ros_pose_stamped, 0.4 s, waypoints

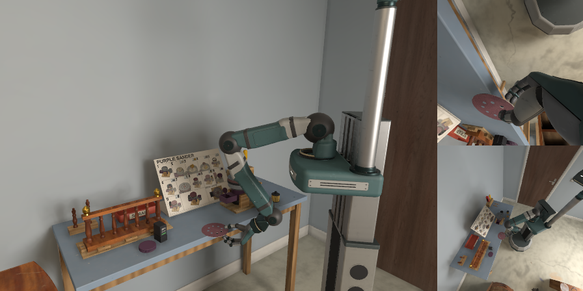R 407 -55 2, 98 -20 -1, 2 13 -99, 28, tips 15 26 124, 21 68 125, 4 68 125. Base. Camera 268 1090 684, 15 -96 -23, -99 -15 0
pose: {position: {x: 0.4069, y: -0.0553, z: 0.0020}, orientation: {x: -0.411, y: 0.578, z: -0.515, w: 0.482}}
gripper: {position: 0.0277}
thumb: {thumb_x: 0.0147, thumb_y: 0.0257, thumb_z: 0.1242}
index: {index_x: 0.0209, index_y: 0.0684, index_z: 0.1254}
middle: {middle_x: 0.0039, middle_y: 0.0684, middle_z: 0.1255}
base: {forward: 0.0000, left: 0.0000, turn_left: 0.000}

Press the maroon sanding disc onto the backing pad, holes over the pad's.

pose: {position: {x: 0.4077, y: -0.0552, z: 0.0020}, orientation: {x: -0.412, y: 0.578, z: -0.513, w: 0.482}}
gripper: {position: 0.0179}
thumb: {thumb_x: 0.0147, thumb_y: 0.0306, thumb_z: 0.1242}
index: {index_x: 0.0209, index_y: 0.0634, index_z: 0.1254}
middle: {middle_x: 0.0039, middle_y: 0.0634, middle_z: 0.1255}
base: {forward: 0.0002, left: 0.0000, turn_left: 0.001}
